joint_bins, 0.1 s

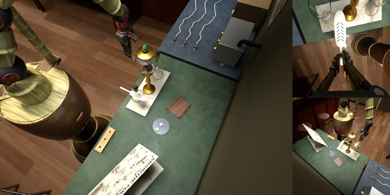R joints -60 27 21 103 1 30 -105, 293 466 1033, -1 -1 -100, -26 -97 1, 7. Torso joints 406. Base. Camera 727 -133 1862, -23 39 -89, 92 40 -6

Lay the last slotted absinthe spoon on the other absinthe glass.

130 133 126 121 128 132 117 0 128 128 128 128
